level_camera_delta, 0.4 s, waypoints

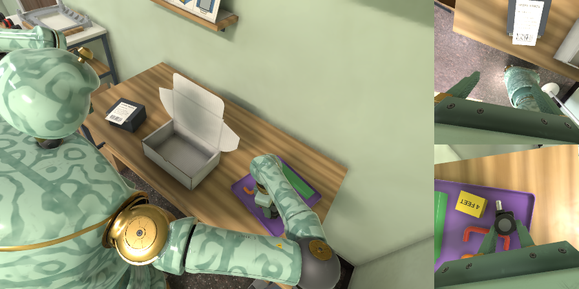R 264 742 341, 31 94 -17, -50 0 -87, 38. L -419 569 613, 0 100 0, 87 0 -49, 110. Base. Camera 779, 8 77 64, 99 -11 0

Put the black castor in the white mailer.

R478439514501490505490 L500500500500500500500 B500500501
